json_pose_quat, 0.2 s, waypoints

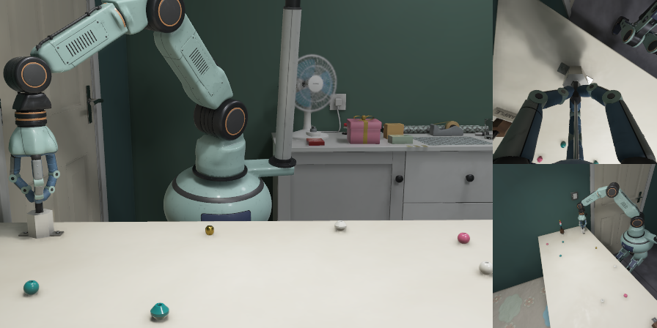R 306 -447 85, 0 -1 -100, 24 97 -1, 6, tips 0 -10 145, 10 6 145, -9 6 145. Base. Camera 1399 -231 349, -96 20 -19, 21 98 -1
{"arm": {"position": [0.306, -0.447, 0.085], "rotation": [0.001, -0.120, -0.993, 0.004], "gripper": 0.006, "thumb": [0.000, -0.010, 0.145], "index": [0.010, 0.006, 0.145], "middle": [-0.009, 0.006, 0.145]}, "base": [0.000, 0.000, 0.000]}

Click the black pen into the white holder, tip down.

{"arm": {"position": [0.306, -0.446, 0.085], "rotation": [0.005, -0.118, -0.993, -0.001], "gripper": 0.000, "thumb": [0.000, 0.000, 0.140], "index": [-0.002, -0.002, 0.138], "middle": [0.003, -0.001, 0.138]}}
